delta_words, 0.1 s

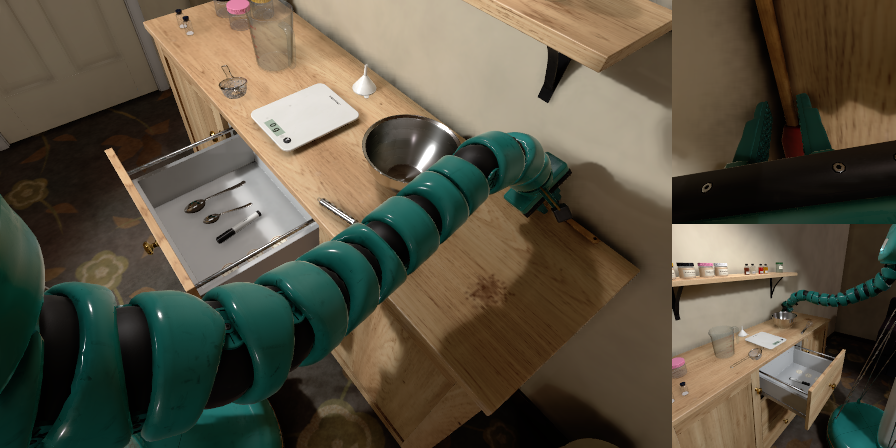R 438 633 529, 62 75 22, -62 64 -46, 25. Camera 882, 1 80 59, 100 -1 0

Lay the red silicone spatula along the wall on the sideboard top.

R left 1 up 1 open 1
